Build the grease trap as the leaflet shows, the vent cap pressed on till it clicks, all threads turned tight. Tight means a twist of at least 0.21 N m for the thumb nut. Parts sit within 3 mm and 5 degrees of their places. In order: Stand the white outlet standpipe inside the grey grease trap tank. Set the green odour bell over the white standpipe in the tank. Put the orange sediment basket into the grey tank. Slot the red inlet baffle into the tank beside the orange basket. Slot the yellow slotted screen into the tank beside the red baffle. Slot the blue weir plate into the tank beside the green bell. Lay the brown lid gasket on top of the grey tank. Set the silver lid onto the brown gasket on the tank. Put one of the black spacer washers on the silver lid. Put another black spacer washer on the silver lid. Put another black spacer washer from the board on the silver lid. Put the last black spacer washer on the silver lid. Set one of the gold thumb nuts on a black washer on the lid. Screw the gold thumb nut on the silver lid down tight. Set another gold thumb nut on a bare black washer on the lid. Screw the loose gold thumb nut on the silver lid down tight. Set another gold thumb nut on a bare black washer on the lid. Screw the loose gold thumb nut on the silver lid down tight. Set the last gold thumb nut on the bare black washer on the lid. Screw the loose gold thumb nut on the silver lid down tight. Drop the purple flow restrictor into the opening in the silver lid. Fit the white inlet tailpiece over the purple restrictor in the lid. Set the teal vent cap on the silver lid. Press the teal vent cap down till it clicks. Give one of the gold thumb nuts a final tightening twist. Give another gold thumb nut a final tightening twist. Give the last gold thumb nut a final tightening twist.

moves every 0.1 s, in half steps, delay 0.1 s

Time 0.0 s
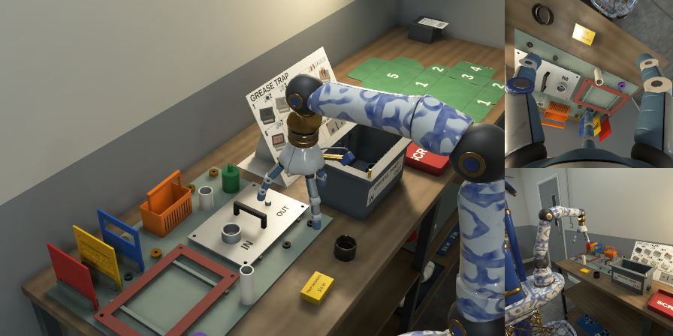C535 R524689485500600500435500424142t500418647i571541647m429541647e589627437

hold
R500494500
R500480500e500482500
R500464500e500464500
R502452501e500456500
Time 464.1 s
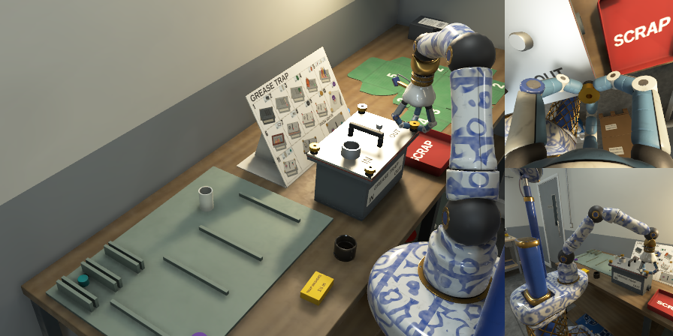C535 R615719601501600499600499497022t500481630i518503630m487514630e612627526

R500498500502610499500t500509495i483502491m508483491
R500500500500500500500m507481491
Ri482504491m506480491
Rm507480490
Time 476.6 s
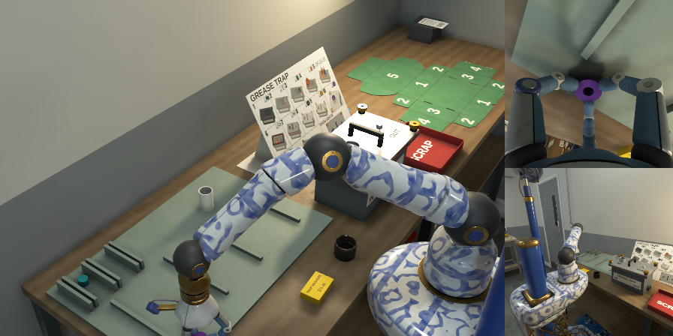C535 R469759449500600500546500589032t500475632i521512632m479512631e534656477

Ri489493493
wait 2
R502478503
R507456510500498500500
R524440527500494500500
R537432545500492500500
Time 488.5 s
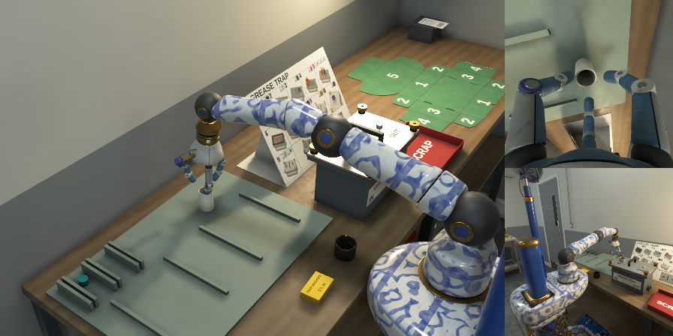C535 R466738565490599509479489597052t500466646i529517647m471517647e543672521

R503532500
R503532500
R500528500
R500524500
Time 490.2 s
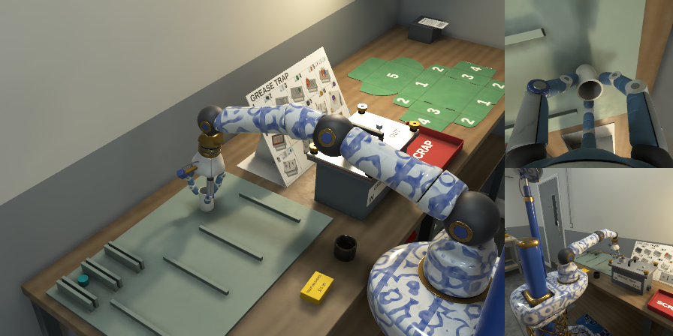C535 R466747565489599508478489597036t500474647i523513647m477513647e544673522

Rt500523488i471483481m529483481
Rt500522489m528484482
Ri472484482
Ri472484483
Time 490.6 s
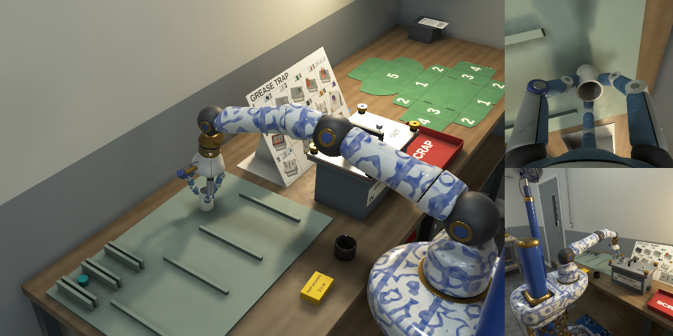C535 R466747565489599508478489597033t500475646i521512646m478512646e544673522

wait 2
R503478500
R508456501
R527434500
R544422501
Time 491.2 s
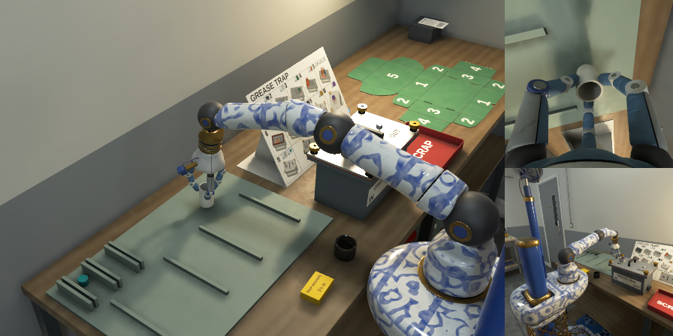C535 R467743565488599508478489597033t500475646i521512646m478512646e545670522

R556414503e557412509
R558412503
R558412503
R558410503
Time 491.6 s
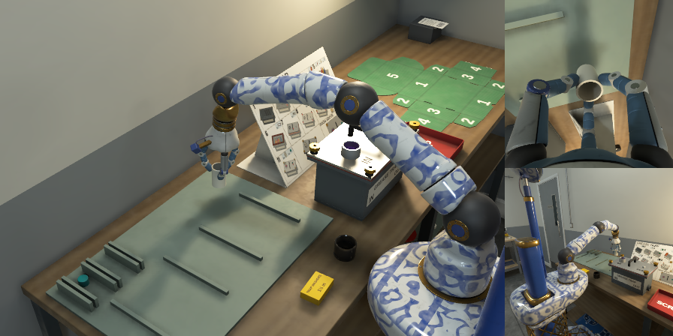C535 R478725566488599509478489597033t500475646i521512646m478512646e557651524

R557410501
R558412503
R558414503
R564416504
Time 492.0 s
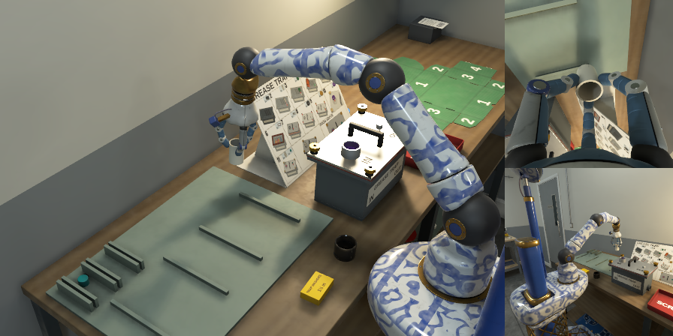C535 R490706566488599509479489597033t500475646i521512646m478512646e568637521

R574428504
R587444505
R598466507
R602486507e574458473
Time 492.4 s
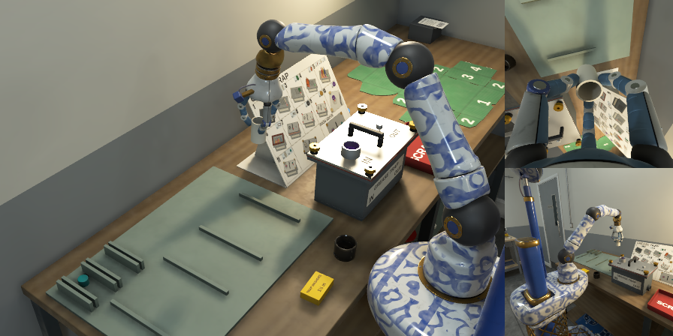C535 R506691567488599509479489597033t500475646i521512646m478512646e581626516

R602496507
R605498507
R607500506
R605500507
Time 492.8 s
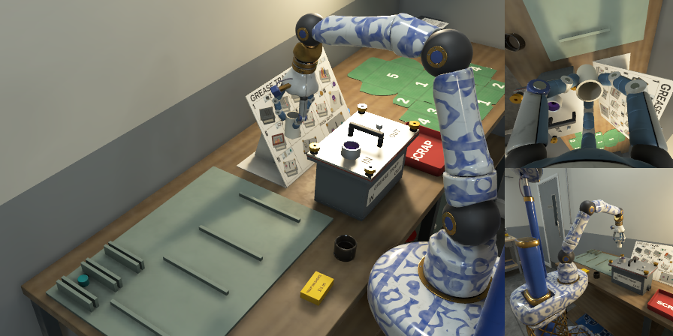C535 R528689569488599509479489597033t500475646i521512646m478512646e595617509

R603500508
R602500507
R602500507
R597504506
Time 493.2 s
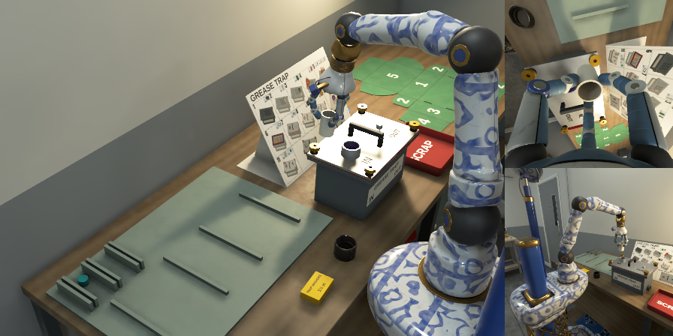C535 R551689570488599508479489597033t500475646i521512646m478512646e604612499

R564520504
R529532504
R508524501i472485483m529485482
hold
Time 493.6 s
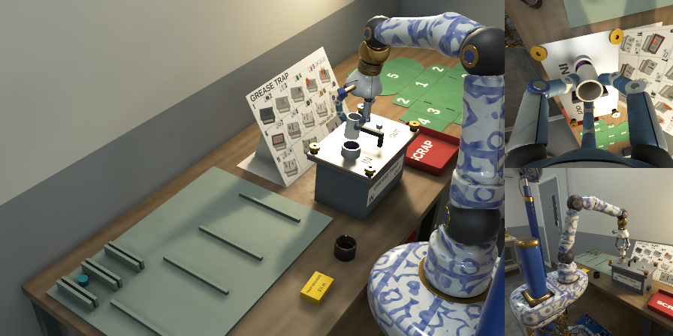C535 R566693571488599508479490597033t500476646i521512646m478512646e607611495

hold
hold
hold
R500504500
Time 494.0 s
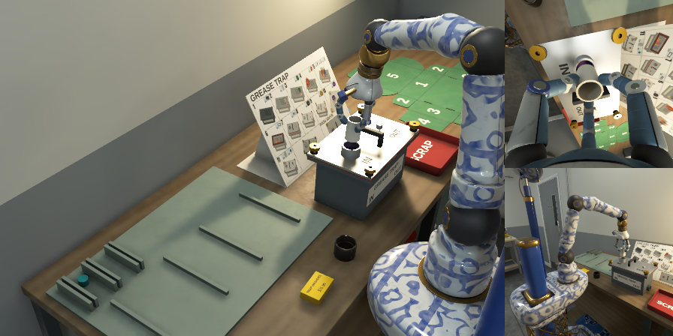C535 R566694571488599508479490597033t500476646i521512646m479512646e607611495

R498510501499500498500
R498512501
R498512501499500498500
R500510500499500498500
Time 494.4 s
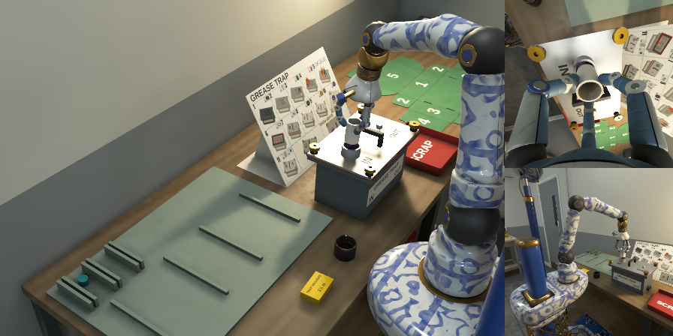C535 R566696571489599507479491597033t500476646i521512646m479512646e607611496

R498510501499500496500
R498510501
R498510501
R500512500
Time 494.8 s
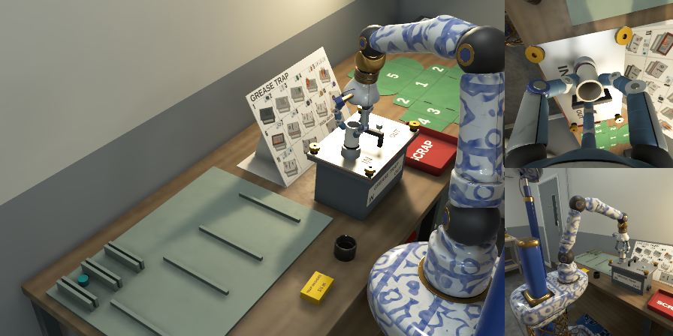C535 R565699571491599507478492597033t500476646i521512646m479512646e607612498

R500512500
R500510500
R500500500
hold
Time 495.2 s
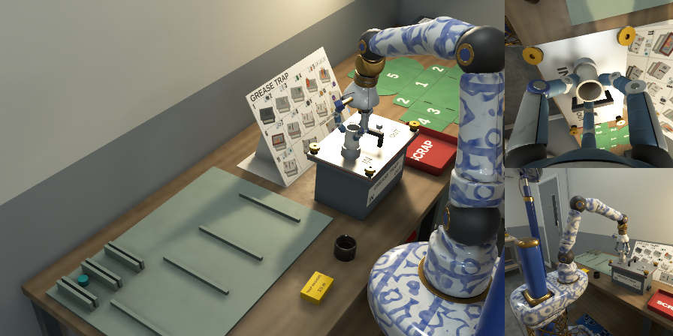C535 R565701571491599507478492597033t500476646i521512646m479512646e607612499

hold
R500498500
hold
hold
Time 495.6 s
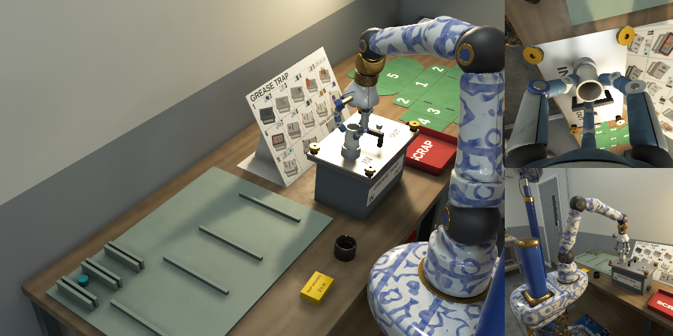C535 R565700571491599507478491597033t500476646i521512646m479512646e607612498

hold
R497500500
hold
R499502498
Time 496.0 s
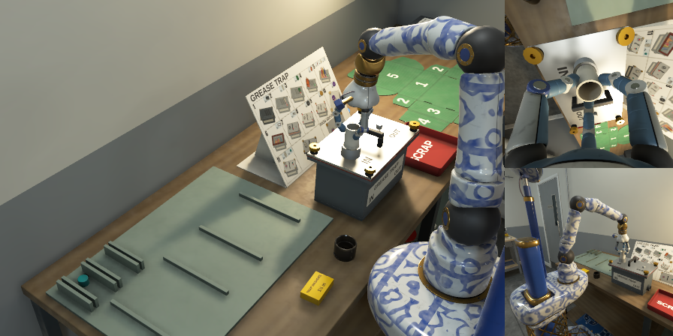C535 R565700571491599507478491597033t500476646i521512646m479512646e606612498

R500502497
R502502499
R503500500
R504500502
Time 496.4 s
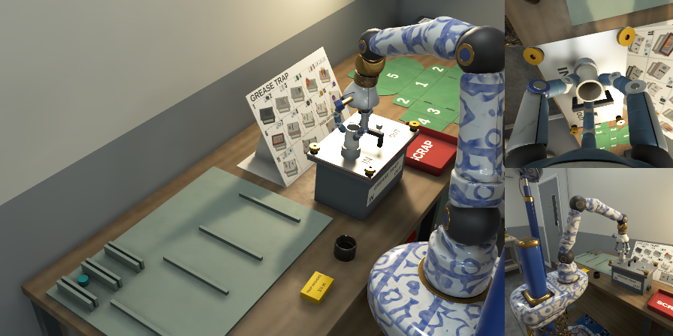C535 R565701571491599507478491597033t500476646i521512646m479512646e606612498

R502502503
R498502504
hold
R496500501
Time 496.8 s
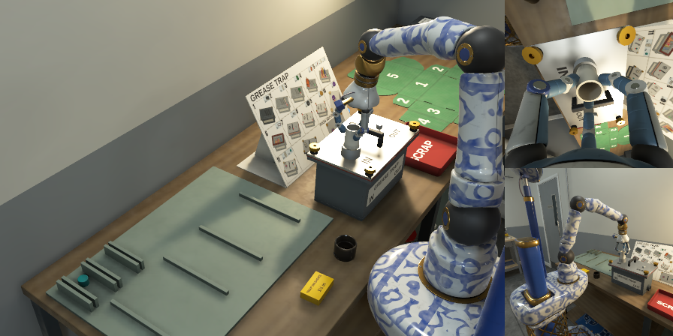C535 R565701572491599507478492597033t500476646i521512646m479512646e607612499

hold
R499502498500500500500
hold
hold
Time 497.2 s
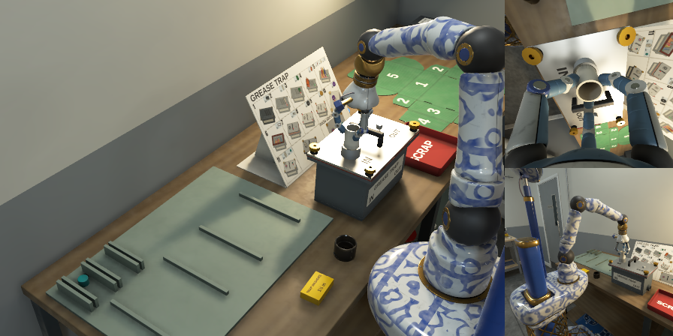C535 R565701571492599506478492597033t500476646i521512646m479512646e606612499

R500500500
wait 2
R500502500
R503506500
R503510500
R500510500
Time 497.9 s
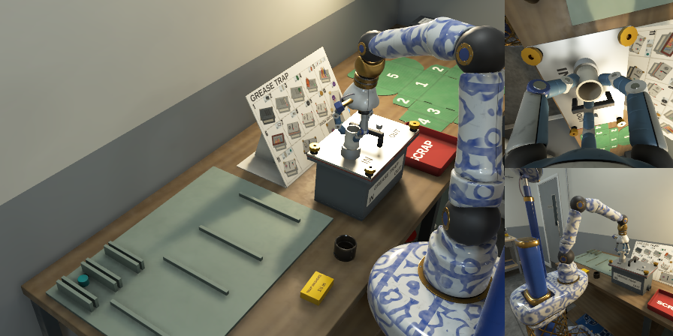C535 R566702571491599507478492597033t500476646i521512646m479512646e606612499

R500508500
R500508500
R500510500
R500510500
